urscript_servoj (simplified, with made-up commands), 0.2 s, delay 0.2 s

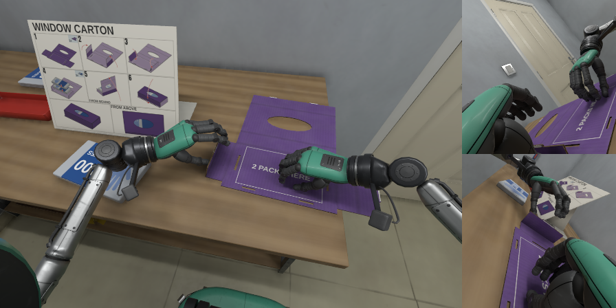R joints 19 44 -30 114 85 -52 -49, 416 -62 24, 11 37 -92, 24 89 38, 22, tips 15 30 124, 21 67 126, 4 67 125, -12 68 122, -27 70 109. L joints -4 23 6 113 101 -59 -72, 439 133 72, 37 -65 -67, -33 58 -75, 65, tips 14 -6 125, 21 -87 126, 4 -87 125, -12 -88 122, -28 -89 109. Torso joints 249. Base. Head 12 45. Camera 127 16 476, 60 15 -78, 21 -98 -2
right: servoj([0.3325, 0.7732, -0.5227, 1.9865, 1.4893, -0.9130, -0.8569])
right: rq_move(197)
right: set_thumb([0.015, 0.030, 0.124])
right: set_index([0.021, 0.067, 0.126])
right: set_middle([0.004, 0.067, 0.125])
right: set_ring([-0.012, 0.068, 0.122])
right: set_little([-0.027, 0.070, 0.109])
left: servoj([-0.0760, 0.3931, 0.1071, 1.9747, 1.7541, -1.0313, -1.2588])
left: rq_move(81)
left: set_thumb([0.014, -0.006, 0.125])
left: set_index([0.021, -0.087, 0.126])
left: set_middle([0.004, -0.087, 0.125])
left: set_ring([-0.012, -0.088, 0.122])
left: set_little([-0.028, -0.089, 0.109])
set_torso([0.249])
set_base([0.000, 0.000, 0.0000])
set_head([0.2085, 0.7854])

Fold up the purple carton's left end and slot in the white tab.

right: servoj([0.3244, 0.7598, -0.5313, 1.9644, 1.4925, -0.9048, -0.8836])
right: rq_move(157)
right: set_thumb([0.014, 0.015, 0.126])
right: set_index([0.021, 0.066, 0.126])
left: servoj([-0.0663, 0.4067, 0.1275, 1.8832, 1.7787, -1.0752, -1.3245])
left: rq_move(84)
left: set_thumb([0.016, -0.007, 0.125])
set_base([0.000, 0.000, -0.0005])
